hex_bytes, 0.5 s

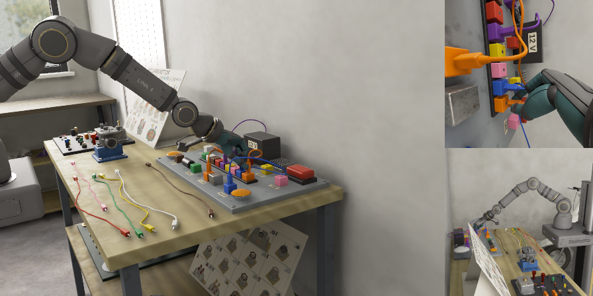R 41 323 1001, 48 83 -29, 59 -7 80, 0, tips 8 32 103, 13 47 106, 6 37 53. Base. Camera 378, -2 26 96, 100 6 0

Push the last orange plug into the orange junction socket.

7CF8177B9800800800FFF800800800800800800800800800800800800
